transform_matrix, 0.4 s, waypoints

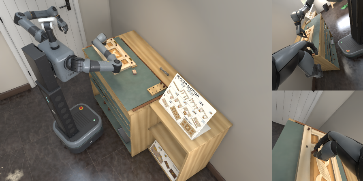R 524 57 931, 0 -1 -100, 65 76 -1, 0, tips 16 37 123, 24 56 125, 6 45 63, -14 43 56. L 368 452 1004, 0 0 -100, -17 99 0, 20, tips 17 -21 107, 26 -72 109, 6 -44 75, -13 -40 67. Base. Camera -488 -1356 2294, 47 45 -76, 69 -73 0
right matrix: -0.763 0.646 0.001 0.524 0.646 0.763 -0.009 0.057 -0.006 -0.006 -1.000 0.931; gripper: 0.000; thumb: 0.016 0.037 0.123; index: 0.024 0.056 0.125; middle: 0.006 0.045 0.063; ring: -0.014 0.043 0.056
left matrix: -0.985 -0.170 0.002 0.368 -0.170 0.985 -0.002 0.452 -0.002 -0.002 -1.000 1.004; gripper: 0.020; thumb: 0.017 -0.021 0.107; index: 0.026 -0.072 0.109; middle: 0.006 -0.044 0.075; ring: -0.013 -0.040 0.067
base: 0.000 0.000 0.000

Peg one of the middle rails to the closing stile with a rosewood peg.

right matrix: -0.809 0.588 0.002 0.522 0.588 0.809 0.003 0.093 0.000 0.004 -1.000 0.913; thumb: 0.020 0.050 0.119; index: 0.023 0.043 0.119; middle: 0.006 0.044 0.063; ring: -0.013 0.042 0.056
left matrix: -0.985 -0.171 0.004 0.368 -0.171 0.985 -0.004 0.452 -0.003 -0.005 -1.000 1.004; gripper: 0.021; index: 0.026 -0.071 0.109; middle: 0.006 -0.043 0.074; ring: -0.013 -0.041 0.067
